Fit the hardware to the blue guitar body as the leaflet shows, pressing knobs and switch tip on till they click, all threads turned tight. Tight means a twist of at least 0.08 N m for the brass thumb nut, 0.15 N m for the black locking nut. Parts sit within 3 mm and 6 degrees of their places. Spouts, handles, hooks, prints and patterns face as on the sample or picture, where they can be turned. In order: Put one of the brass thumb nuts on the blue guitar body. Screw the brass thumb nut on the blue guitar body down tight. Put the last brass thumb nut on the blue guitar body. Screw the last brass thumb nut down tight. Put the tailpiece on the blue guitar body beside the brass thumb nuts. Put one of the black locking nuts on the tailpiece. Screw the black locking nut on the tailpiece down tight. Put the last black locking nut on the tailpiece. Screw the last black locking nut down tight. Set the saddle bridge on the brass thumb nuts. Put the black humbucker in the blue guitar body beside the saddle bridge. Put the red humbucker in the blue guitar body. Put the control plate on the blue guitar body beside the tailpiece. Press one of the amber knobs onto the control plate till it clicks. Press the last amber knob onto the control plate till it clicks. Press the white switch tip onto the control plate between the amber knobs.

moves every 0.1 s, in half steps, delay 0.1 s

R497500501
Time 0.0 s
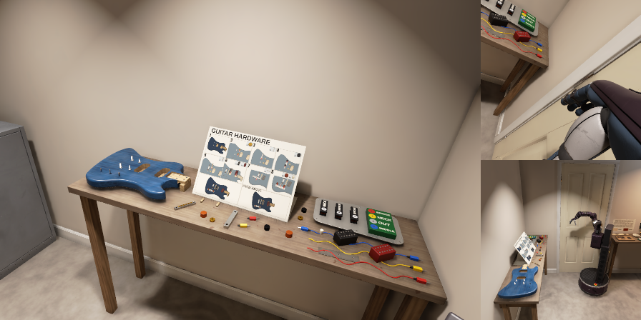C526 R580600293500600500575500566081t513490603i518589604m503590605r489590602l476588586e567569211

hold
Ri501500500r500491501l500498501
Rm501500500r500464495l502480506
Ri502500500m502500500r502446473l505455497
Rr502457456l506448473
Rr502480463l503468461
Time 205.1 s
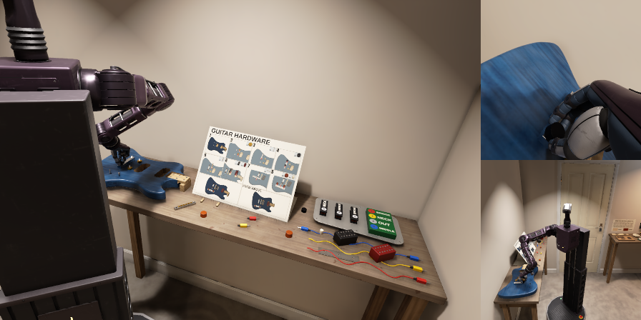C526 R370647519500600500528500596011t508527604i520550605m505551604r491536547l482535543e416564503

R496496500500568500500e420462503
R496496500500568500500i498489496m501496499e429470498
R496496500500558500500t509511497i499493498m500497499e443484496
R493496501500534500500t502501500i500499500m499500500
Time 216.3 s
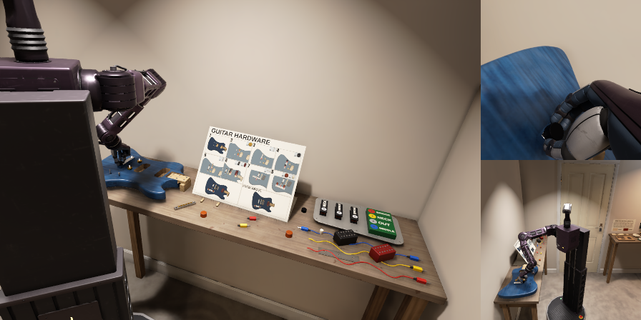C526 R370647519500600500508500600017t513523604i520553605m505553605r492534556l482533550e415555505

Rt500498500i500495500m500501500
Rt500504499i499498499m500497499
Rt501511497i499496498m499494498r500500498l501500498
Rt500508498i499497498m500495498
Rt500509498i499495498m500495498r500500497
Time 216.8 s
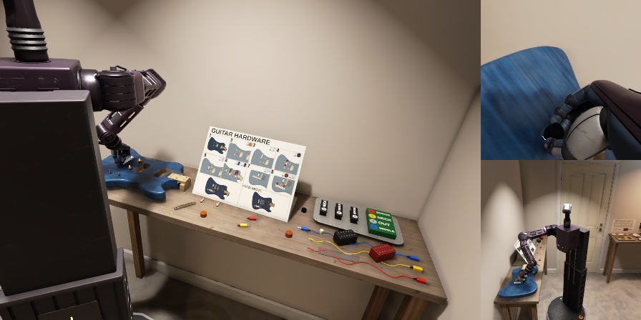C526 R370647519500600500508500600014t513525604i520551605m505552605r492534555l482533549e415555505

R499498497500516500500t501510497i499494498m500494498l500500498
R499498497500536500500t501511497r500500498
R499498497500552500500r499500498l500500498
R499498497500556500500r499500498l500500498
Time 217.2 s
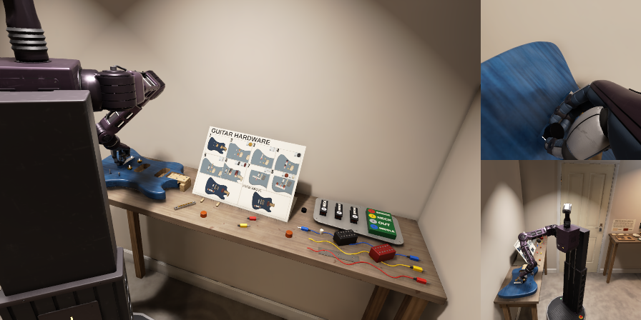C526 R369647519500600500528500596013t511525604i520550605m505552605r492534552l482533546e412558504

R499498497500556500500r500500498e471510496
R502498496500556500500t504512497m500493497r500500498l500501498e456498497
R502498496501556498500t505514496i498494498m500492497r500501498e451484497
R502498496501554498500t505513496i498495498m499493497e452488495
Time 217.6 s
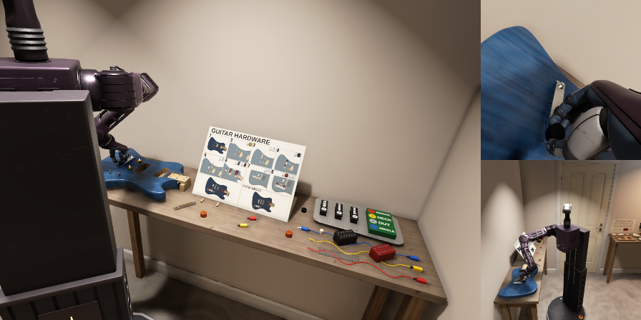C526 R370647519500600500561500579013t510525604i520551605m506551605r492534549l482534544e405558504

R499496497500538500500t502505499i499497499m499498499r500500501
Rt501499500i501500500m500501500l500499501
Rt501497500i501502500m500503500
Rt501495500i500504500m500505500
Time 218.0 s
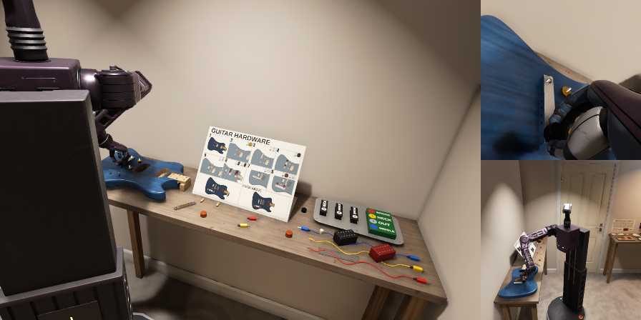C526 R370647519500600499574500568015t508524604i521551605m505553605r492534550l482533544e402558503

Rt503493500i500508500m500508500r500500502l500500501
Ri499507500m500506500l500500503
Rt502498501
Rt501500501r500500502l500500503
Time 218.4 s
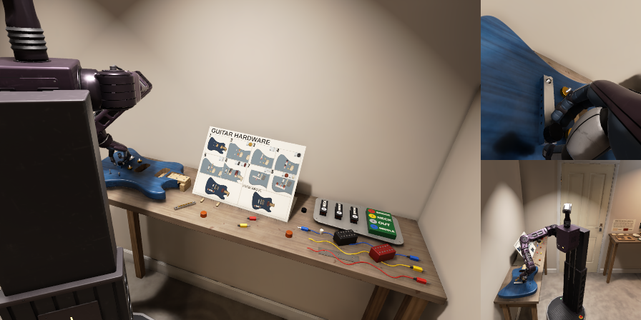C526 R370647519500600499574500568030t511517604i520559605m505560605r492534552l482533547e402558503

hold
Rt501501500r500500502
Rr500500502l501500501
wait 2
R499484497503500499500r500500501l500500501e493480501
R500466496e494462504
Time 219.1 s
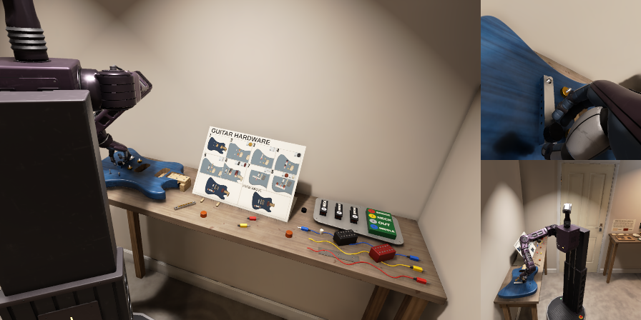C526 R370647519500600499574500568029t512519604i520560605m505560605r492533555l482533549e402558503

R510454491502490501500e506446507
R522456483500478500500e518444508
R537470479500468500500
R544486473499464497500
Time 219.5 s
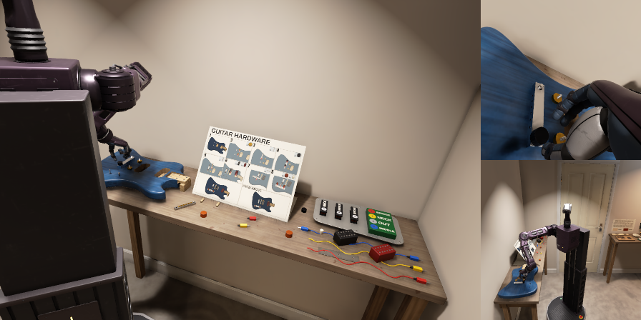C526 R372639518500600501569500572029t512519604i520560605m505560605r492533555l482533550e403549504

R547494472499462497500
R544498473500460500500
R544500473500460500500
R544500473500462500500
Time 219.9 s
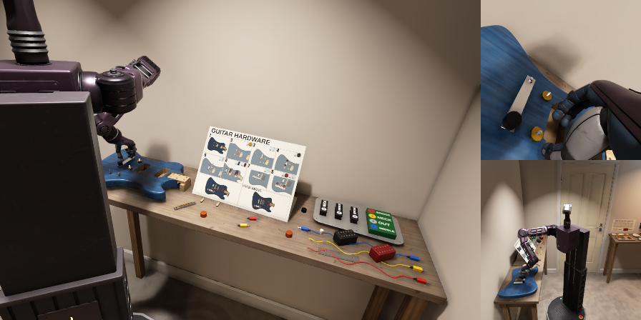C526 R380638513500600500548499588029t512519604i520560605m505560605r492533555l482533550e411544505

R544500473500462500500e572508498
R541498474500458500500e592520493
R527500481500442500500
R513500490501422498500
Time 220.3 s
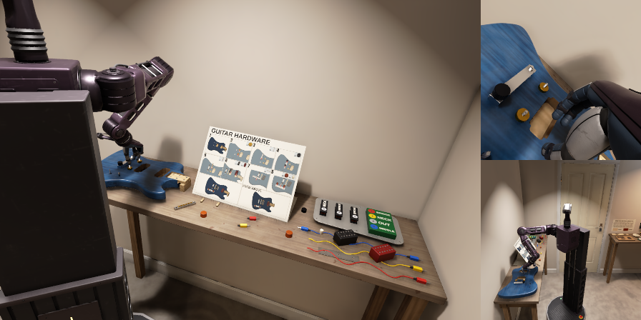C526 R389637508500600500523500597029t512519604i520560605m505560605r492533555l482533550e425545505

R499498497501412498500
R498498499500410500500
R498498499500408500500
R498498499500406500500
